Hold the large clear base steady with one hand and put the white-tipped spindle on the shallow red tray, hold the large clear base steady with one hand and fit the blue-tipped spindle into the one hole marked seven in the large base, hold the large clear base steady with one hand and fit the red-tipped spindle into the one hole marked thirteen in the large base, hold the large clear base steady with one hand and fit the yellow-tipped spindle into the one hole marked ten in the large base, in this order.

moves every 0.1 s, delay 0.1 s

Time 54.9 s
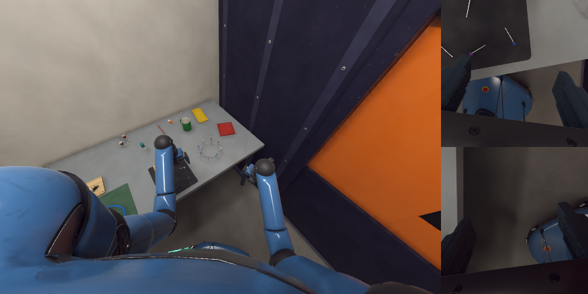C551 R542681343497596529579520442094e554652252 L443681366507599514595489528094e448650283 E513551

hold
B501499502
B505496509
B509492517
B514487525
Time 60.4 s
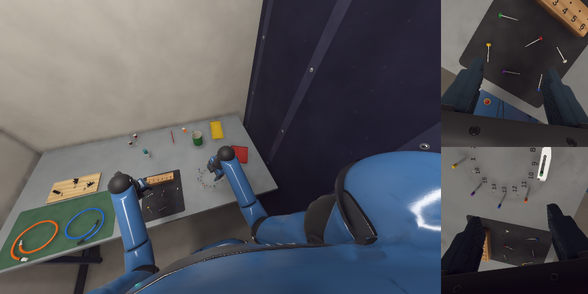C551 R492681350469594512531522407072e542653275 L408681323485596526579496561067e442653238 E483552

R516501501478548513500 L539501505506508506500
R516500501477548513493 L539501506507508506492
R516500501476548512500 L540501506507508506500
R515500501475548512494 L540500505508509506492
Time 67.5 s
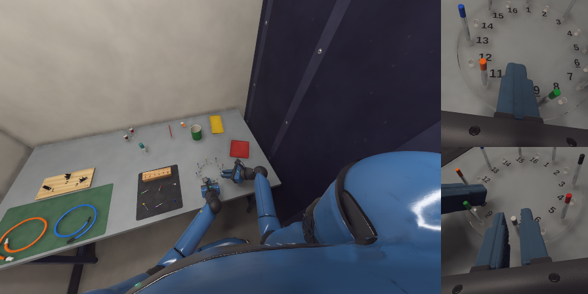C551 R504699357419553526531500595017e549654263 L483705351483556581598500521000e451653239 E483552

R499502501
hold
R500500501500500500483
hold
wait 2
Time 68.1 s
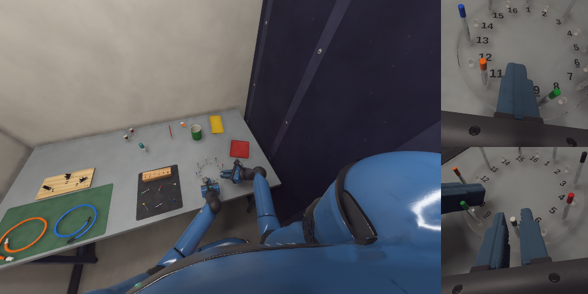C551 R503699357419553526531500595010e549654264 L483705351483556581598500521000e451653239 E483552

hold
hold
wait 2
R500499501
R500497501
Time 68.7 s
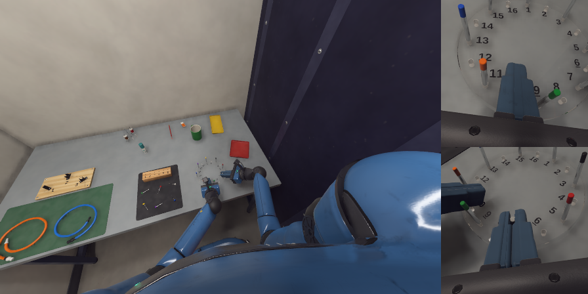C551 R503699357419553526531500595005e549654264 L483705351483556581598500521000e451653239 E483552

R500495501
R500494501
R500493500
R500492500
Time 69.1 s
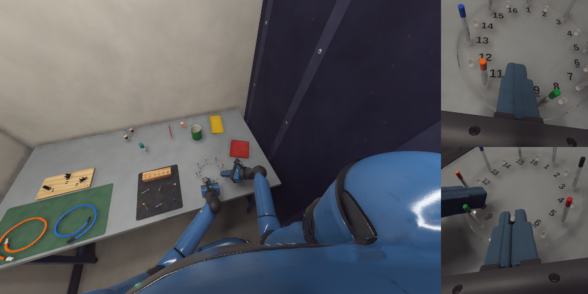C551 R503697357419553527531500595005e549654263 L483705351483556581598500521000e451653239 E483552

R500489501
R500486502500499499500
R503484507501497496500
R507485514502495492500
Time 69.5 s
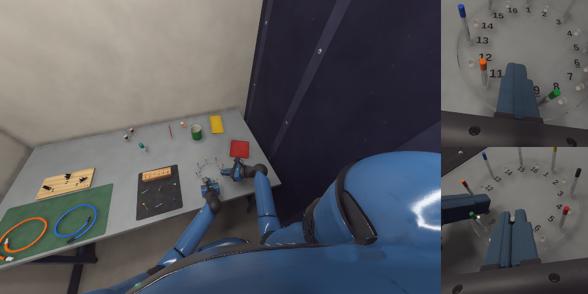C551 R503691358420554526530499595005e549654264 L483705351483556581598500521000e451653239 E483552

R513493526503490485500
R518503536505486479500
R521508542506484476500
R523509543507483475500
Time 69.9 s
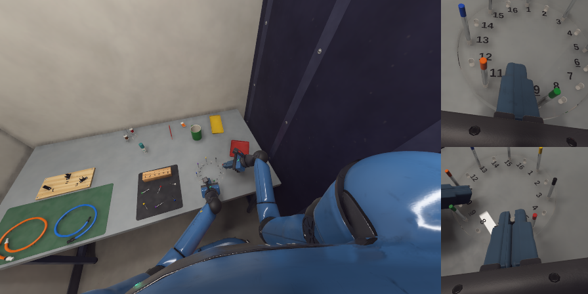C551 R510689370432571517512487599005e549651284 L483705351483556581598500521000e451653239 E483552

R523507543507484475500
R523506542507484475500
R523507540507484475500
R522509538507484475500
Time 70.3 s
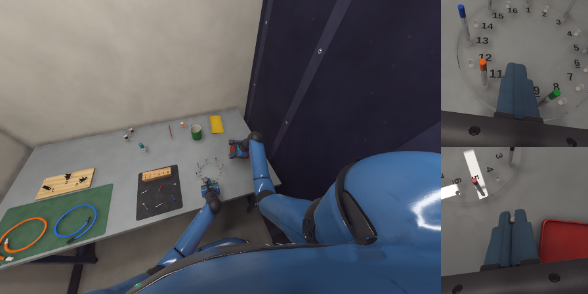C551 R519692386456589511484479596005e547645300 L483705351483556581598500521000e451653239 E483552

R519512533507484474500
R517514528507484474500
R514515524508483475500
R512516520508483476500
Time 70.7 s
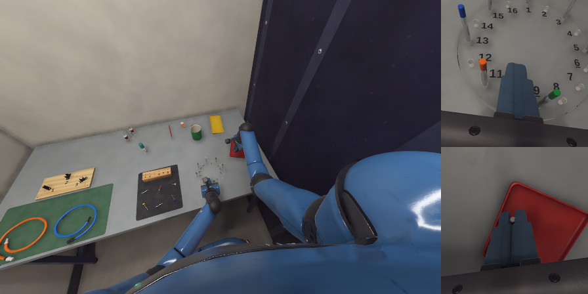C551 R529698402494599515449484584005e541635315 L483705351483556581598500521000e451653239 E483552

R511515516507486478500
R509513515506488481500
R506510511504490486500
R504507507503493491500
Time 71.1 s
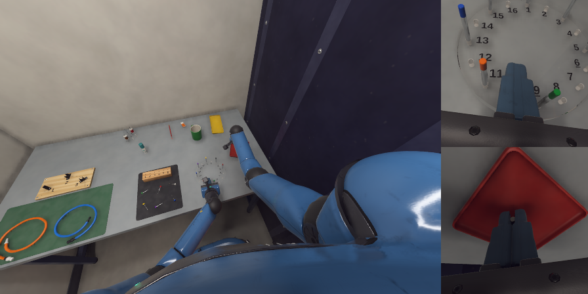C551 R533703409518595524430495572005e538633318 L483705351483556581598500521000e451653239 E483552

R502505503502497495500
hold
hold
hold
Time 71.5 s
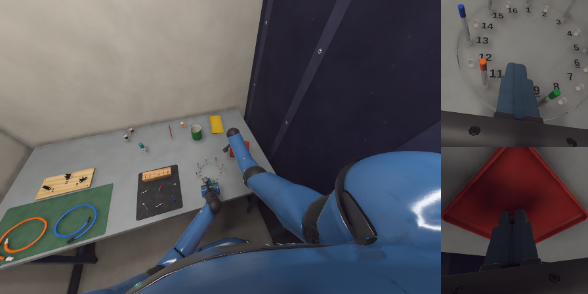C551 R534705411525593528426500567005e536632318 L483705351483556581598500521000e451653239 E483552

hold
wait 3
R500506500
R500511501
R500511502
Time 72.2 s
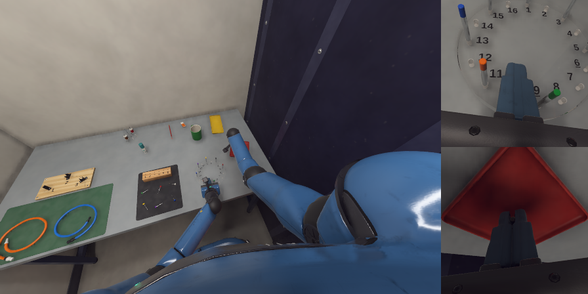C551 R534707410525593528426500567005e536632319 L483705351483556581598500521000e451653239 E483552

R500509501
R500507501
R500505501
hold
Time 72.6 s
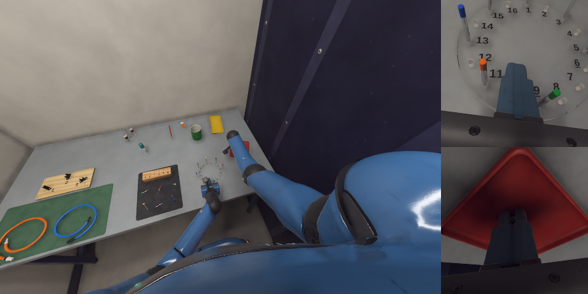C551 R534710411525593528426500567005e536631320 L483705351483556581598500521000e451653239 E483552

R500501500
hold
hold
R500501501500500500511
hold
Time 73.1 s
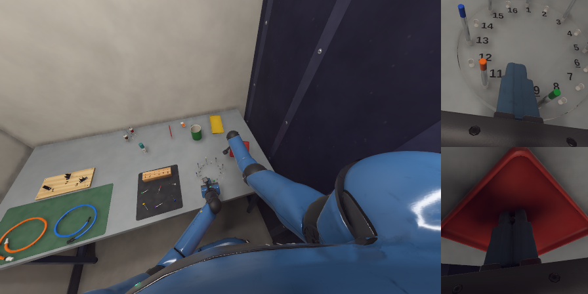C551 R534710411525593528426500567005e536631320 L483705351483556581598500521000e451653239 E483552

hold
hold
R500499500
R500493500
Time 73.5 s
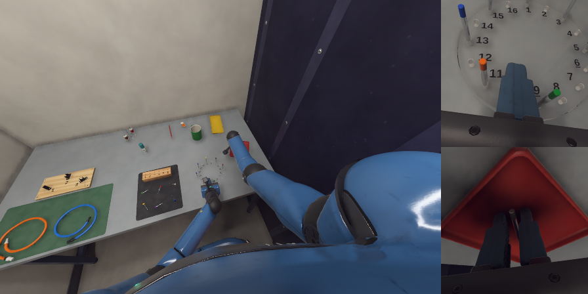C551 R534710411525593528426500567016e536631320 L483705351483556581598500521000e451653239 E483552

R498486499499500501500
R491481494496503505500
R483478487494508510500
R474478480491512515500
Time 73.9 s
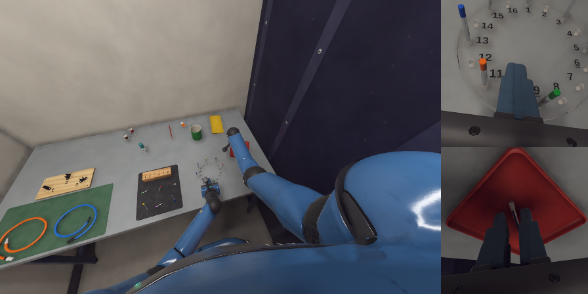C551 R531702407519596522430497571016e536633317 L483705351483556581598500521000e451653239 E483552

R466479474488514519500
R462481471488514520500
R460484469488514520500
R458489468488513519500
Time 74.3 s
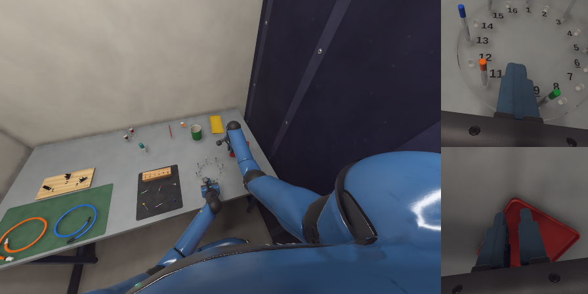C551 R515693395493600505448492585016e537636314 L483705351483556581598500521000e451653239 E483552

R457492469489513518500
R457495468489512517500
R457496468489511516500
R457497469490511515500
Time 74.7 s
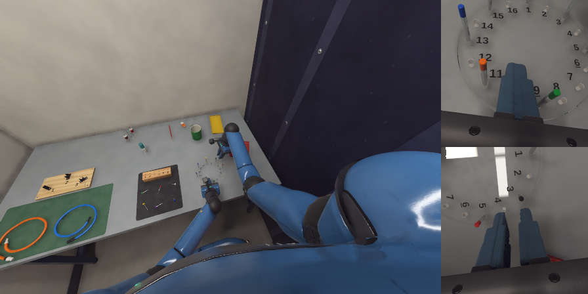C551 R496690381468594493466495594016e536640308 L483705351483556581598500521000e451653239 E483552

R457498469492510514500
R459500469494507511500
R461502471495505507500
R466503475497503504500
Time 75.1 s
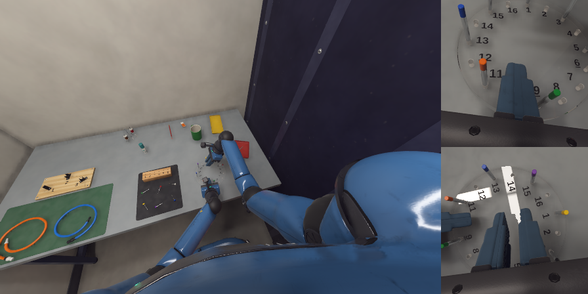C551 R480690369453588490477499597016e535643301 L483705351483556581598500521000e451653239 E483552

R472504479
R480504484
R486503490
R493501495
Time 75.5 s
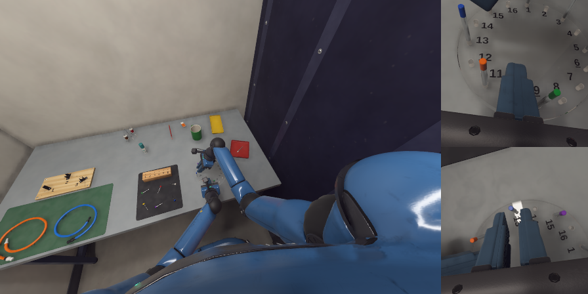C551 R469691360451587489479500598016e532646295 L483705351483556581598500521000e451653239 E483552

hold
hold
hold
R498506501
R496511501
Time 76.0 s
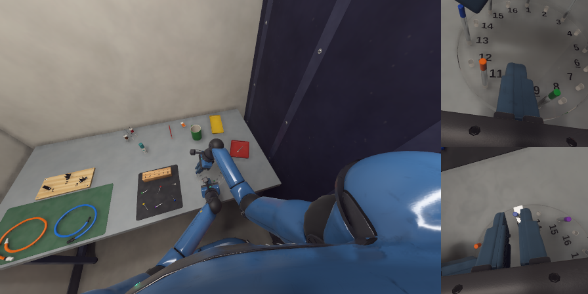C551 R467691359451586489479500598016e532646294 L483705351483556581598500521000e451653239 E483552

R494514500
R493516500
R493514500
R495510500
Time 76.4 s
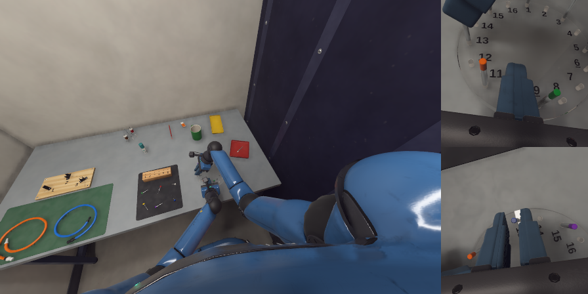C551 R465697359451586489479500598016e531645295 L483705351483556581598500521000e451653239 E483552

R498505500
R500502500
hold
R500500501500500500484
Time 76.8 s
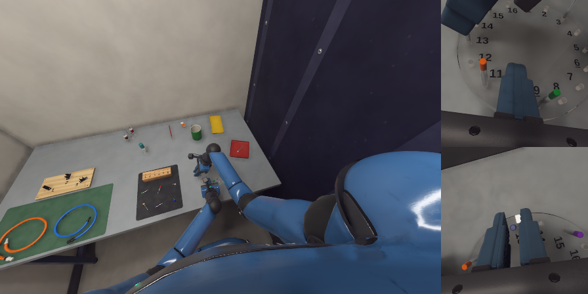C551 R464700359451586489479500598016e530645295 L483705351483556581598500521000e451653239 E483552

hold
hold
hold
hold
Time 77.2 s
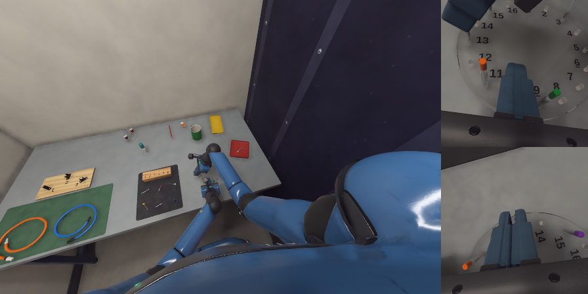C551 R464700359451586489479500598005e530645295 L483705351483556581598500521000e451653239 E483552

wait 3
R500499501
R500498501
R500496501
R500494501
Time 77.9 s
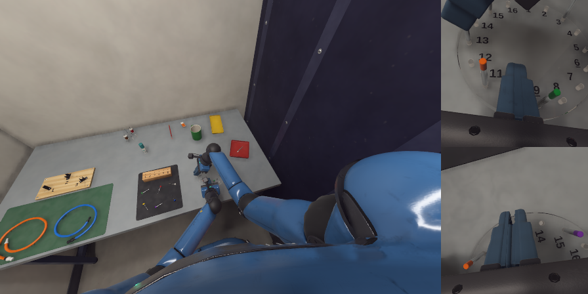C551 R464699359451586489479500598005e530645295 L483705351483556581598500521000e451653239 E483552

R500492501
R500491501
R500489501
R500486501
